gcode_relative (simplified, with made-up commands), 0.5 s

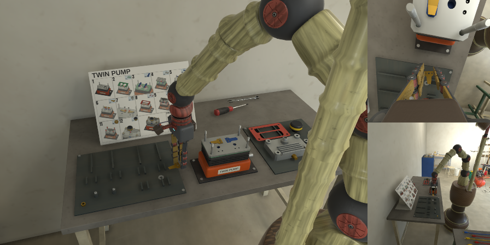R 472 311 869, 1 1 -100, -95 -32 -1, 26. Base. Camera -275 417 1582, 80 -12 -59, -15 -99 0

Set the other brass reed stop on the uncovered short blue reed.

G91 G1 X6.4 Y-27.5 Z44.6 A-0.1 B0.3 C36.1 S21.7
